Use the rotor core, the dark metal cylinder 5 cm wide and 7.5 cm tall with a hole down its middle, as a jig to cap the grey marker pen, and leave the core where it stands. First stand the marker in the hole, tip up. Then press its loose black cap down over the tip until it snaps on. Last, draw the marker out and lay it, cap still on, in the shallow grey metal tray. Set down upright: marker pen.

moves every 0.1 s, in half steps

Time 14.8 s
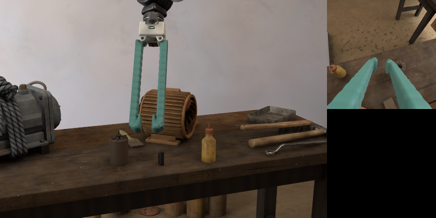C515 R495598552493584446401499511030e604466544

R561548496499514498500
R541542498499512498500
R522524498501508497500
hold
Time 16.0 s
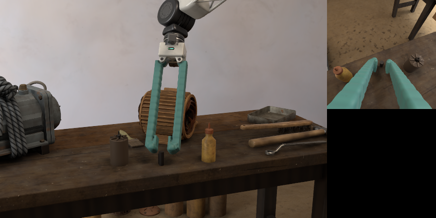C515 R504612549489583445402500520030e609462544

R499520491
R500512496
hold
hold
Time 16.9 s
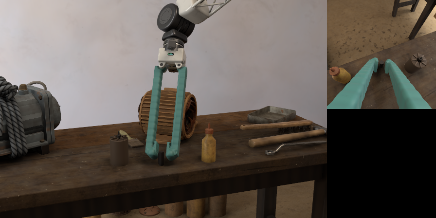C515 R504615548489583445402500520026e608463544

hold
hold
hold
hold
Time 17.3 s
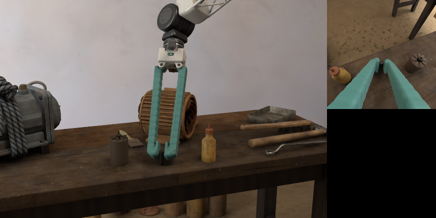C515 R504615548489583445402500520015e608463544

hold
hold
hold
R496476500
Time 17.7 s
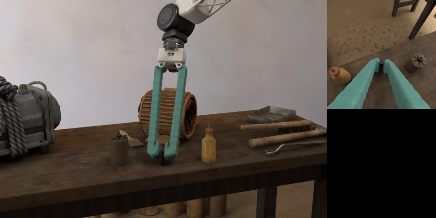C515 R504615548489583445402500520015e608463544

R488452503499500503500
R470432504501500506500
R452426506503500512500
R439428507502500515500
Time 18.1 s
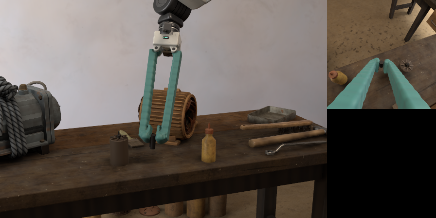C515 R496601549485583447402495520015e610460542

R429434510501500518500
R420444511502500520500
R419452509502500522500
R434470507502502522500
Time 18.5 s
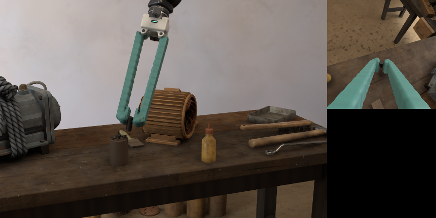C515 R482591551477583448403484519015e609460540

R456488505502502522500
R479498503502502515500
R494500501
hold
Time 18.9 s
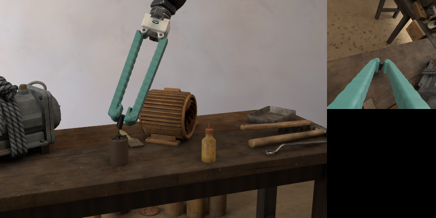C515 R476590552468580450405474519015e611458540

hold
hold
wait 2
R499500498
hold
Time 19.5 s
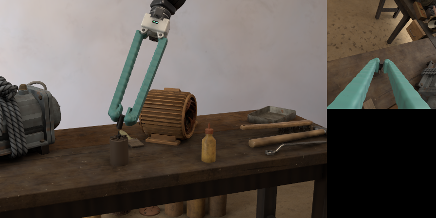C515 R476590551468580450405475519015e610458540

hold
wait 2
R500504500
R502508499
R502512499
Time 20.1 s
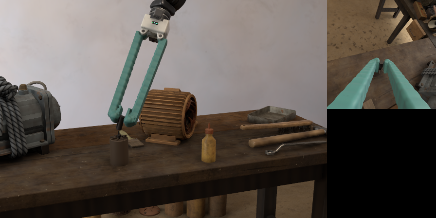C515 R476591551468580450405475519015e610459540

R500510500
R500512500
R500510500
R500508500
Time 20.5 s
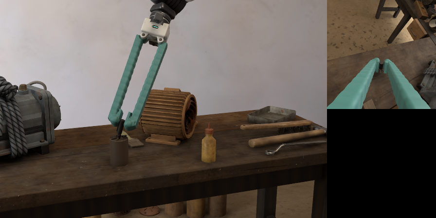C515 R476593551468580450405475519015e609459540

R500504500
hold
R498500501
hold
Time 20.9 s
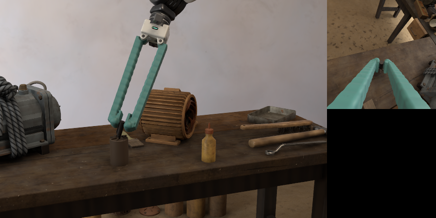C515 R476594551468580450405475519015e609460540

R498500501
R500500500
R497502499499500498500
R496502500496500486500
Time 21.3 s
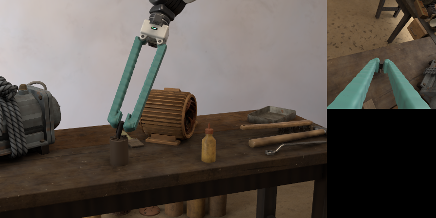C515 R475594551469580450405475519015e609460541

R494502501494500475500
R494506501494500471500
R496506500495500477500
R498508501496500486500
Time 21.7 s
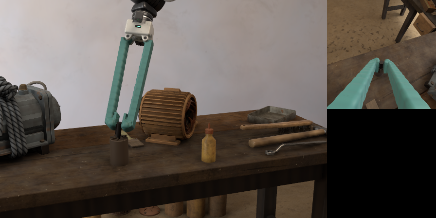C515 R474595552483583447402493520015e597471544

R501506502498500492500
R500506500
R500506500
hold
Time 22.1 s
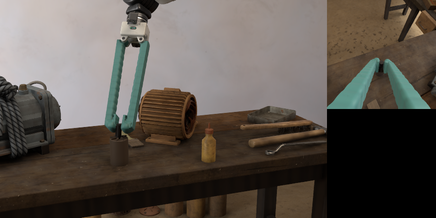C515 R474597552486583446402497520015e595474545

R503502501
R502502499499500498500
R500502500499500494500
hold
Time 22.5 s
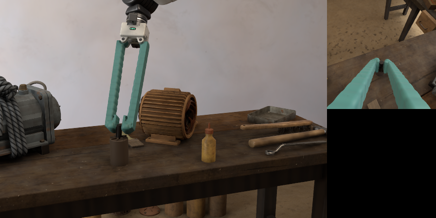C515 R474597552488583446402499520014e594476545

hold
R500498500
hold
hold
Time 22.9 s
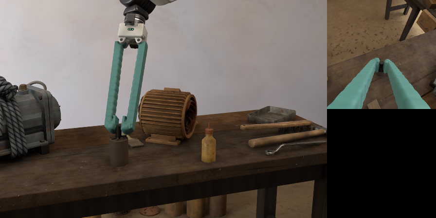C515 R474597552489583446402500520014e593476546

R500502500499500498500
R500504500
R499506498499500498500
R499506498
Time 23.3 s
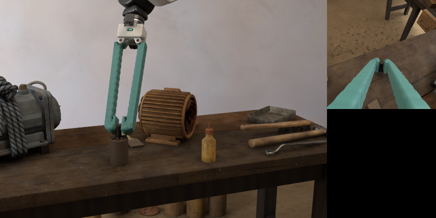C515 R474598552489583445402501520014e592478546

R501508497
R501510497
hold
R499510498
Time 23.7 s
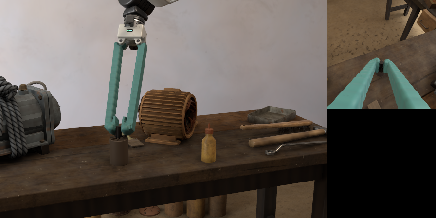C515 R474598552489583445402501520014e592478546

hold
hold
hold
R502494499
R500476500
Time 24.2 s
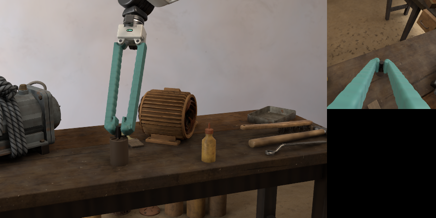C515 R474598552490583445402501520014e592478546

R500452500
R500438500
R500426500
R503414501500500500500
